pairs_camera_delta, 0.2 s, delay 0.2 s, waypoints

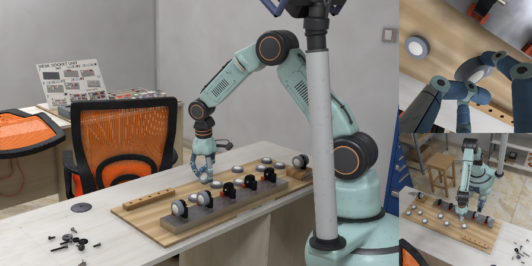R 27 148 1660, 7 93 37, -74 30 -60, 44, tips 0 24 114, 31 13 149, -30 12 149. Base. Camera 748, 2 -95 -30

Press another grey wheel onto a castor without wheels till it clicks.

position x=+38 y=+20 z=-52 rotation rx=+22.1 ry=+7.9 rz=-23.8 grip=-14 thumb thumb_x=+0 thumb_y=+0 thumb_z=+0 index index_x=-16 index_y=-4 index_z=-4 middle middle_x=+15 middle_y=-3 middle_z=-4 | base forward=+1 left=+0 turn_left=+0.0
